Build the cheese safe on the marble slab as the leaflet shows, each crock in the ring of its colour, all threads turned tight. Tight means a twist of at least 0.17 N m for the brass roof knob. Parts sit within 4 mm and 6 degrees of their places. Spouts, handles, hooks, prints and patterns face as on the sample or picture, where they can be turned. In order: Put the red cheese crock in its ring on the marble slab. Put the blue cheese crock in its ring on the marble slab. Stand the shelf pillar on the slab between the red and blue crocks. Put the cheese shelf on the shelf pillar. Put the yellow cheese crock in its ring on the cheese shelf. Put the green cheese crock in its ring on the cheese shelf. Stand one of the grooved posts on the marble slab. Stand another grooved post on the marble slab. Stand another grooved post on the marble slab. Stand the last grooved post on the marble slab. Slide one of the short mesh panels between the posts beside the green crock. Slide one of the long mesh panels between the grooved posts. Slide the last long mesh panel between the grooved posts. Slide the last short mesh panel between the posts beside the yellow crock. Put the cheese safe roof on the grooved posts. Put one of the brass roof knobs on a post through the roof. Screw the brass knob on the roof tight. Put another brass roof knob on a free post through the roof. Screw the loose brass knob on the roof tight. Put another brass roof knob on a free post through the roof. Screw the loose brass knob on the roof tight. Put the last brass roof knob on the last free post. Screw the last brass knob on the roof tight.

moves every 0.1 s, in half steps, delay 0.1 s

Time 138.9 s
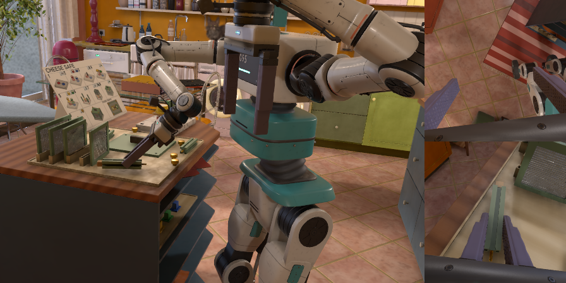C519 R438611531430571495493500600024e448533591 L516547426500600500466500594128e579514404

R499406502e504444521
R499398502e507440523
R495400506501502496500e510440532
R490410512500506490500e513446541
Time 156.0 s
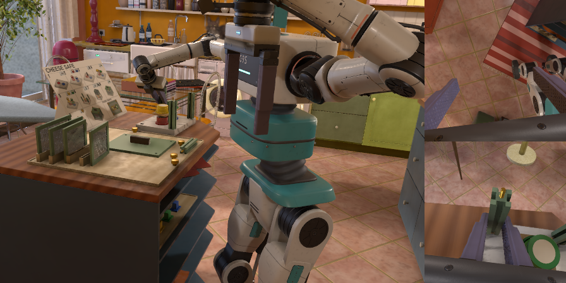C519 R449602691525571566594500465024e501532666 L516547426500600500466500594128e579514405

R498518499
R498514499
hold
R498514499494500501500
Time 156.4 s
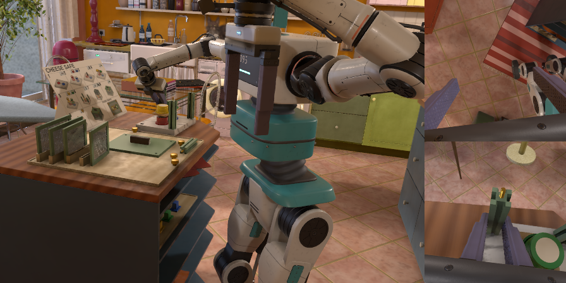C519 R449603691525571566594500465024e500532666 L516547426500600500466500594128e579514405

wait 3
R498516499494498501500
R498518499
R498520499
hold
hold
R498510499497500500500
R500502500500500500513
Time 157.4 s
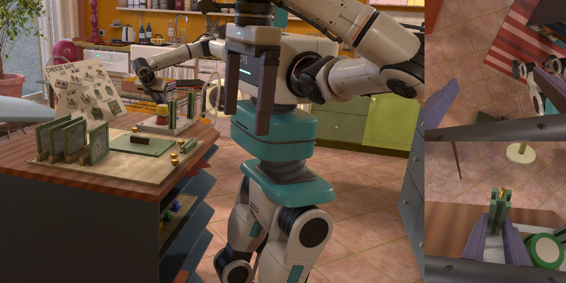C519 R449603691525571566593500465024e500532666 L516547426500600500466500594128e579514405

R500500500
hold
hold
hold
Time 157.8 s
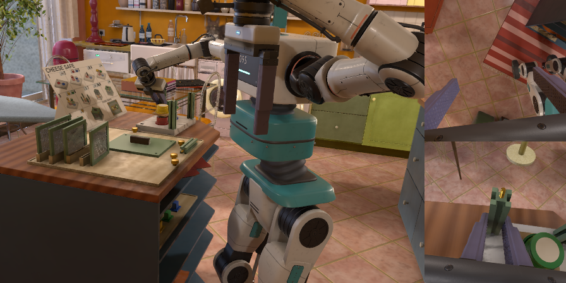C519 R449603691525571566594500465024e501532666 L516547426500600500466500594128e579514405

hold
hold
hold
R498498499
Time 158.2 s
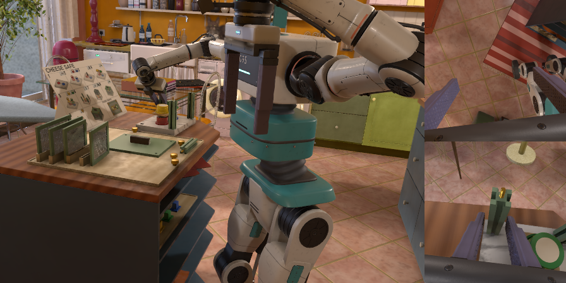C519 R449603691525571566594500465037e501532666 L516546426500600500466500594128e579514405

R498490493
R496480486
R492464481
R490452474498496499504
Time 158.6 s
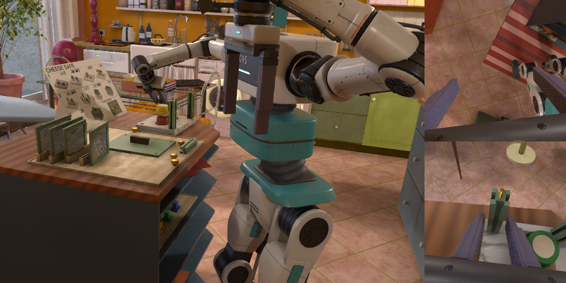C519 R448598689525571566594500465037e500532666 L516546427500600500466500594128e579514405

R486454466497492495500
R483464461493486492500
R478482451490478487500
R475498441487474484500
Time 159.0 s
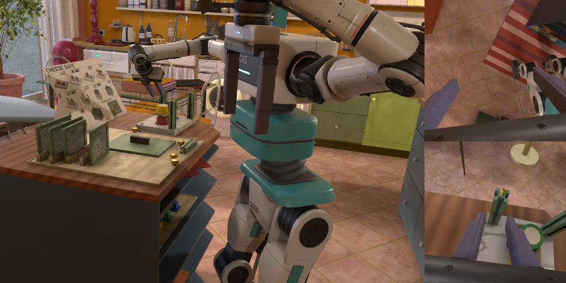C519 R444590680522573565597493476041e498532665 L516547426500600500466500594128e579514405

R473506437487472484500
R473508437487470484500e470498486
R475508436485470483500e469496485
R477508436485470483500e467500486
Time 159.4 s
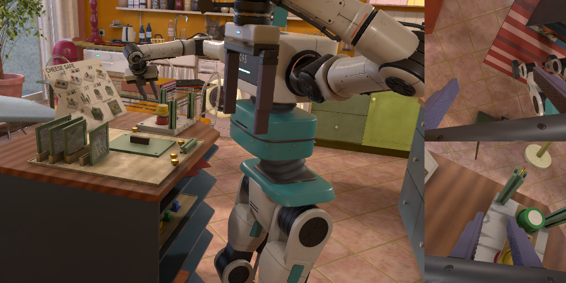C519 R439591667517577562598481496041e493533663 L516546427500600500466500594128e579513405

R483508435487470484500e472502487
R487506436488470483500e473500486
R489506437488470483500e471500485
R490506436488470483500e471502485
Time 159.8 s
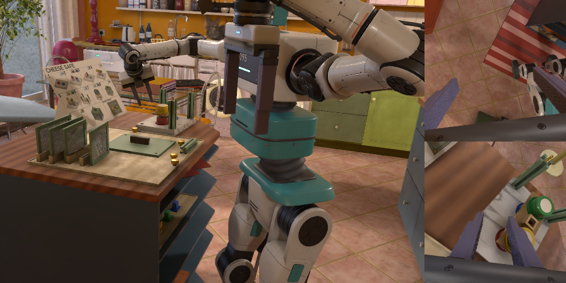C519 R435593651513581557591467525041e485533658 L516547427500600500466500594128e579513404

R493506435488470483500e473500483
R495506437488470483500e471498482
R496506438489468481500
R501506439491468482500
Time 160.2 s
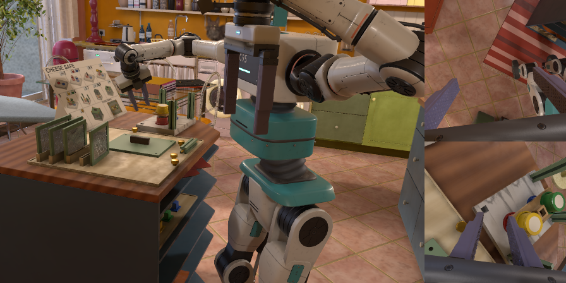C519 R433594637511584553577459548041e478533654 L516547427500600500466500594128e579513404

R505506440491470482500
R508506442491470482500
R510506444491470482500
R510506444492470481500
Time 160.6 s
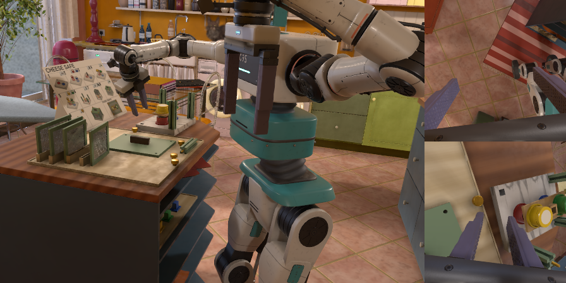C519 R435596624510586551557453567041e473533649 L516547426500600500466500594128e579513404

R511506442492470481500e473490476
R514506444492468481500e476478476 Le500498500
R519506448492468481500e479476475 Le500502500
R522506451492470481500e480478476
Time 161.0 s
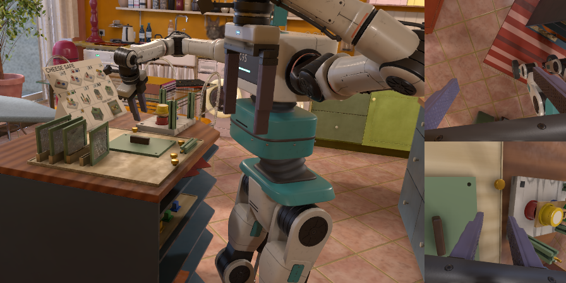C519 R438597611511587549531451581041e467530643 L516547426500600500466500594128e579513404

R522506454492470481500e478472470
R522506454495470481500e478468470
R524506455495470481500e478478467
R527506457495470481500e481490472
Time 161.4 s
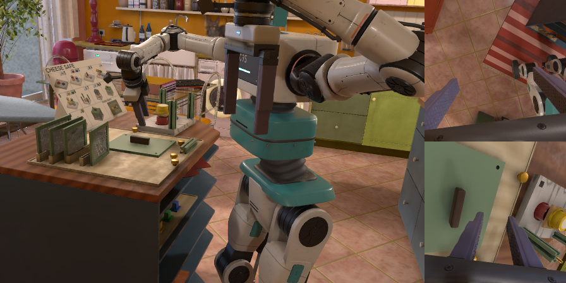C519 R443598601512587548504451587041e462524637 L516547426500600500466500594128e579513404

R530504460495470481500e483488471
R531504461495470478500e482484468
R532504467496470479500e484488469
R532506470496470479500e486496473
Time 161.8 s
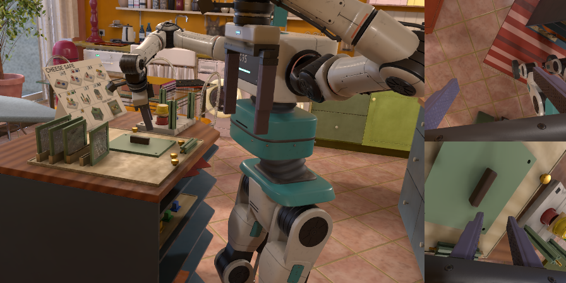C519 R450599592515586549476456586041e458521630 L516546426500600500466500594128e579513404

R535506469496470479500
R535504469499470479500
R536504475499470479500
R538506479498472478500e488494467
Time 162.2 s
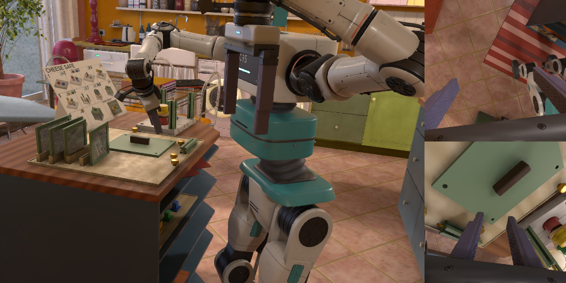C519 R458600586517584551449463578041e455522623 L516547426500600500466500594128e579513404

R538506482500472477500e488484464
R538504485500472477500e489492463
R540504486500472477500e490504468
R540504489502472476500
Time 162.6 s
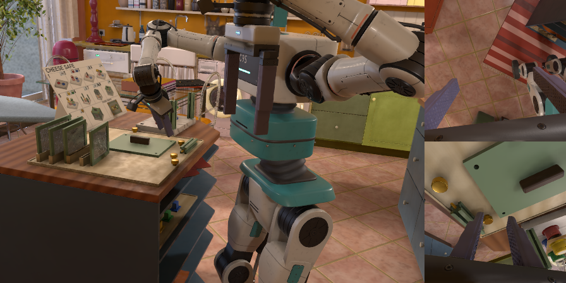C519 R466602582519581556428473564041e452521615 L516547426500600500466500594128e579513405

R540504491502472476500
R539504493503472477500
R541504497504472475500e490498464
R540506501504474475500e493492461
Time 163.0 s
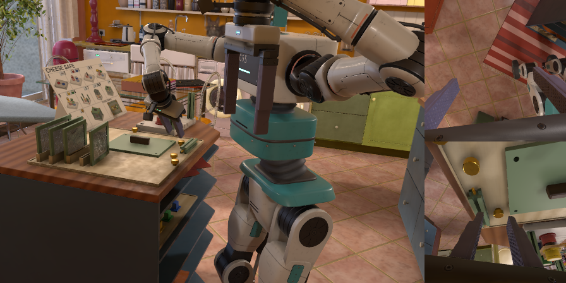C519 R475602581521575562412487545041e450522607 L516546427500600500466500594128e579513404

R534508502502478478500
R527510501502482481500
R518512499502488488500
R510512500502494494500
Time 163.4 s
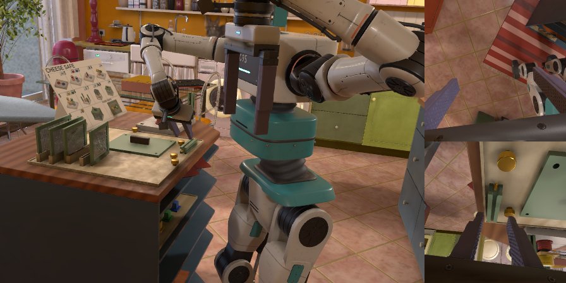C519 R482605581522571567405499532041e449525601 L516547427500600500466500594128e579513404

hold
R500502500
hold
hold
R500504500
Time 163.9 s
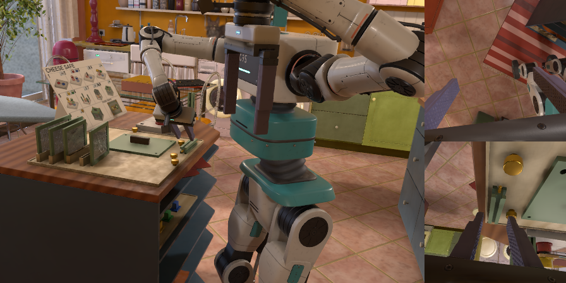C519 R482605581522570568405500531041e448525601 L516547426500600500466500594128e579513404

R500510500
R500522500498498499500
R500532500
R500536500
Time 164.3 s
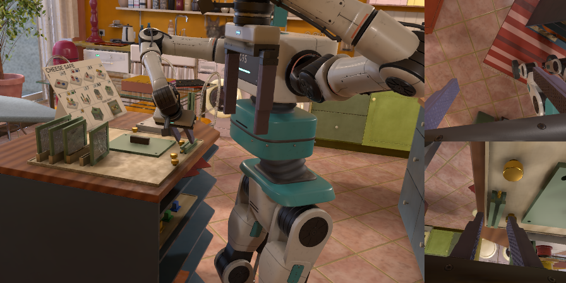C519 R482610581522571567405501530041e448528600 L516547426500600500466500594128e579513404

R500536500
R500526500
R500516500
hold
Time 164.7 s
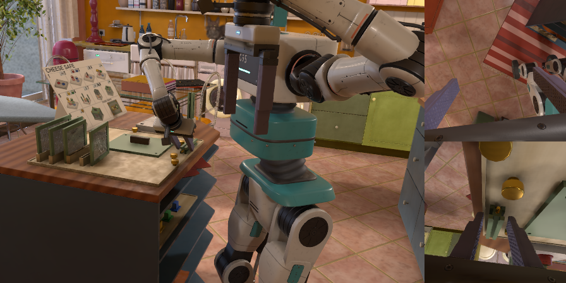C519 R482616581522571567405501530041e448532599 L516547426500600500466500594128e579513404

hold
R500500500499500502474
hold
hold
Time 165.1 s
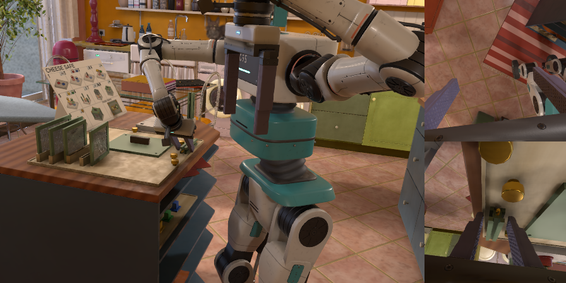C519 R482616581521571567405500530041e448532599 L516547426500600500466500594128e579513404

hold
hold
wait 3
R500488500
R500474500
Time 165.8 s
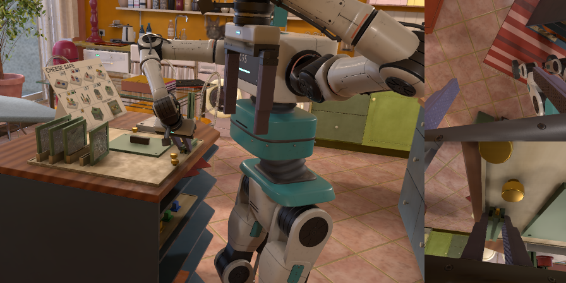C519 R482616581521571567405500530024e448531599 L516547426500600500466500594128e579513404

R498456499
R496442499500502497500
R491444498493504492500
R484454497488508490500
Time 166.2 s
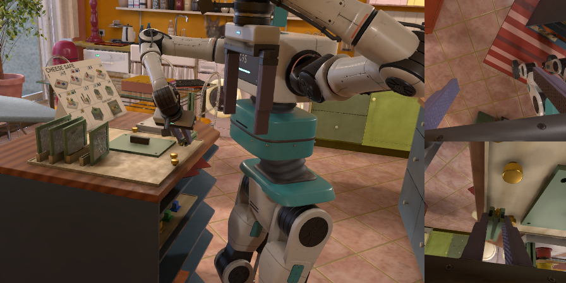C519 R481606581523572566405502531024e449525604 L516547426500600500466500594128e579513404

R473468496480510486500
R464480494475512483500e518488566
R461488497473512483500e522496569
R458490497470512486500e526500573
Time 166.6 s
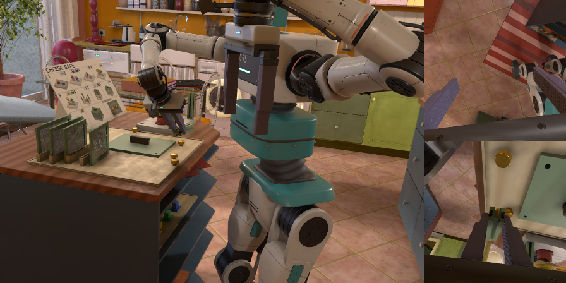C519 R475599580536578550409518537024e453522619 L516546427500600500466500594128e579513404

R458490502468512489500
R454488506468510492500
R452488512465510495500
R452488515466510498500
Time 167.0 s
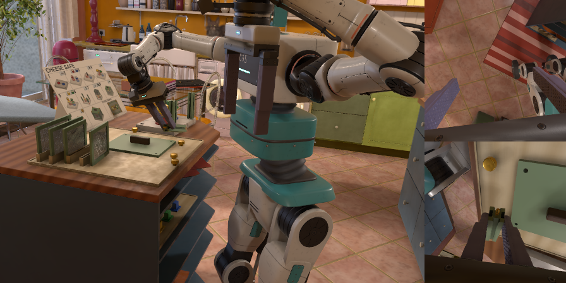C519 R465597581546585526414535538024e461524634 L516547426500600500466500594128e579513404

R451488519466508501500
R450488524465508502500
R449488531465508505500
R450488537467508509500
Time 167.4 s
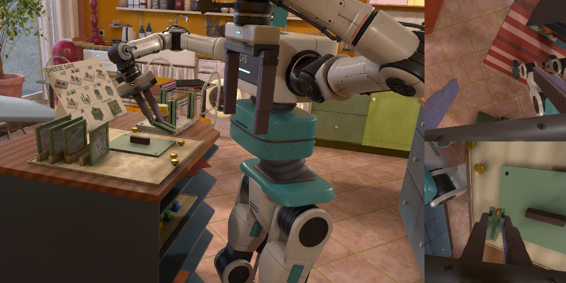C519 R455594585547588501417544534024e468526644 L516547426500600500466500594128e579513404

R453486542467508512500
R454486548469508513500
R456484554469508516500
R459484557469508519500
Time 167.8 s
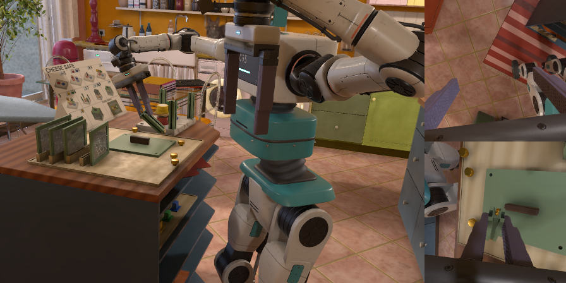C519 R443591596537589472414544527024e483529657 L516547426500600500466500594128e579513404

R464482564472508521500
R466482570476508524500
R471482574477510525500
R477484579479510526500
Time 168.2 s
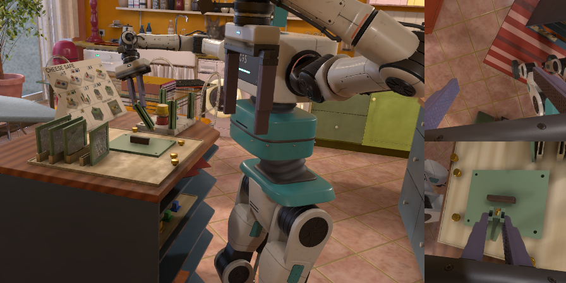C519 R435587611519585451409534524024e497532664 L516547426500600500466500594128e579513404

R481484585480510528500
R487486587482510529500e564520516
R494490590485512531500e566528514
R500492590488512531500
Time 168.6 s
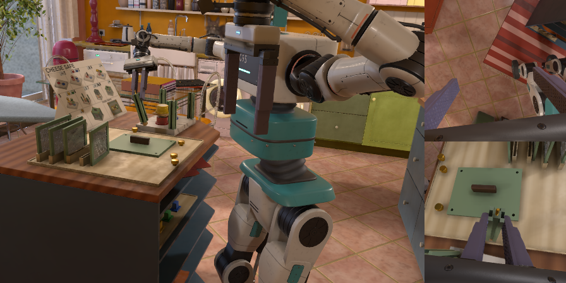C519 R432583630496578438405517528024e511537668 L516547426500600500466500594128e579513404

R503500579490510525500
R503506564494508521500
R501512540497506513500
R501512518498504506500
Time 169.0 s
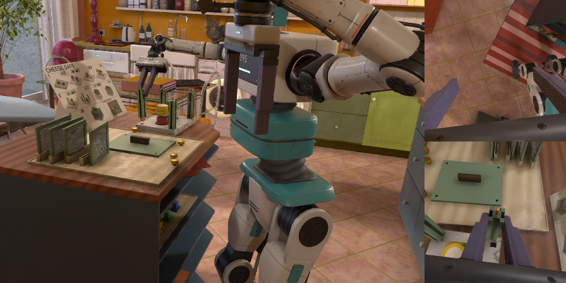C519 R432584646477571434406501534024e520540669 L516547427500600500466500594128e579513404

R501508506
hold
hold
R500500500
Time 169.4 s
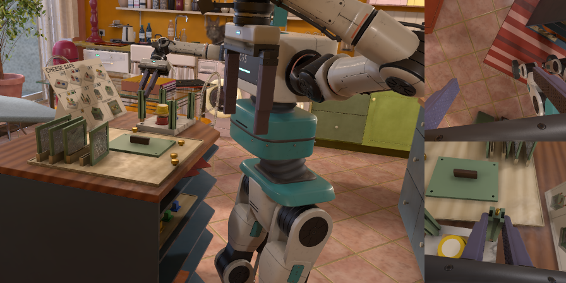C519 R432585647475571434406500535024e521540669 L516547426500600500466500594128e579513404

hold
R500502500
R500506500
R500510500
R500512500
R500516500
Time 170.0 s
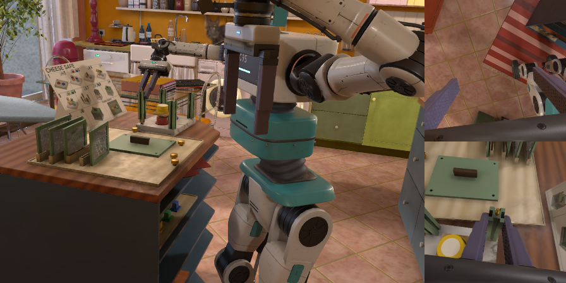C519 R432587647475571434406500535024e521540669 L516547427500600500466500594128e579513404

R500518500
R502520501501500498500
R502524504
R502524504503500497500
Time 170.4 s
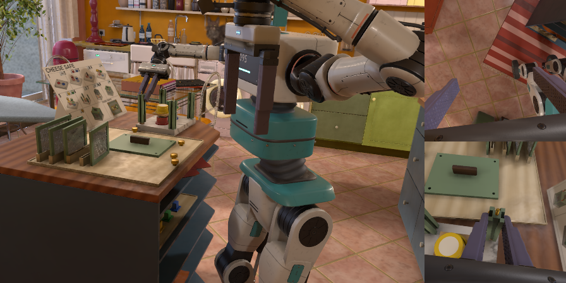C519 R432590647475570433406500535024e520540669 L516547426500600500466500594128e579513404

R502518504
R502516504
hold
hold
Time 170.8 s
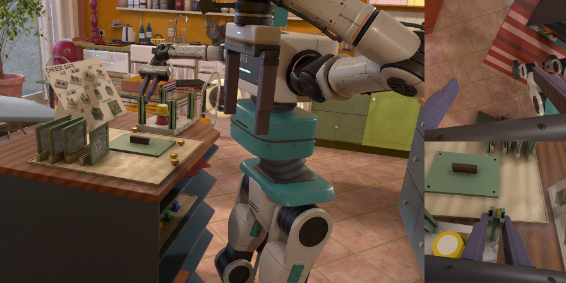C519 R432591647475570433406500535024e520540669 L516547426500600500466500594128e579513404

R502518504505500497500
R502520504
R503522505
R503524505
R503524505507500495500
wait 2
R502512501504500498500e503508500
R500502500501500498513
R500500500500500500500
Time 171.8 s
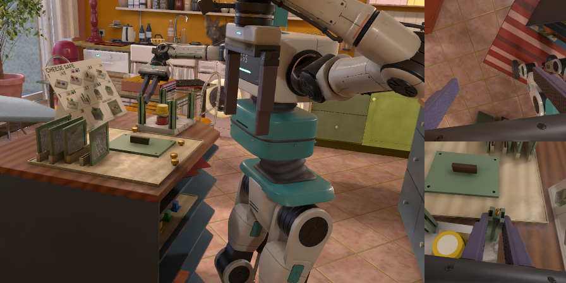C519 R432591647475570433406500535024e520541669 L516547426500600500466500594128e579513404

hold
hold
hold
hold
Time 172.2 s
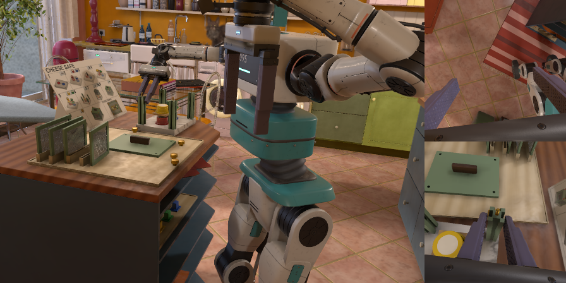C519 R432591647475570433406500535037e520541669 L516546426500600500466500594128e579513404

R502498501
R503490505
R504482511
R504468514
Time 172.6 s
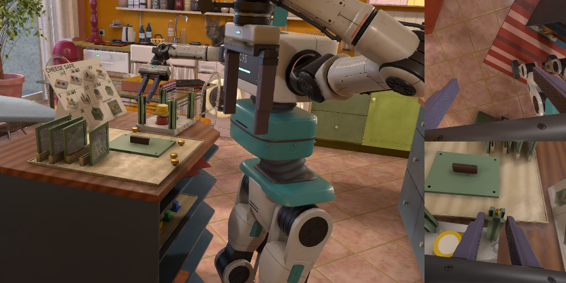C519 R433590648475570433406500535037e521541669 L516546426500600500466500594128e579513404

R502458510501500498500
R494460488504498498500
R483470463507498498486
R473486437508498496500
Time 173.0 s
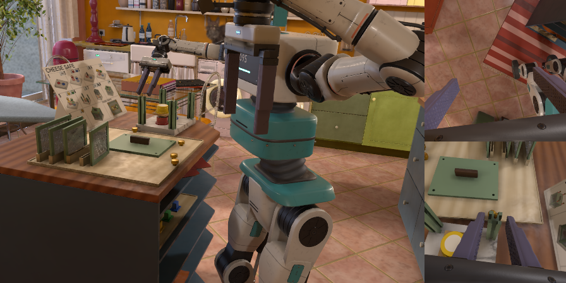C519 R432582647476572435406500535037e519539669 L516546427500600500466500594128e579513404

R466498418510496498500
R462504410510496498500
R462504410510498498500
R462504413511498499500
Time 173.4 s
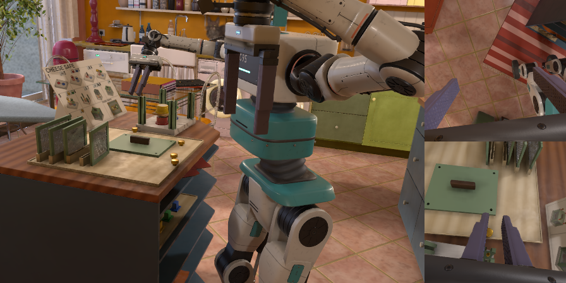C519 R424581629480577440405500532023e512536669 L516547426500600500466500594128e579513404

R462504410510498498500
R462504410510498498500
R463506411511496496500
R463506411511496496500
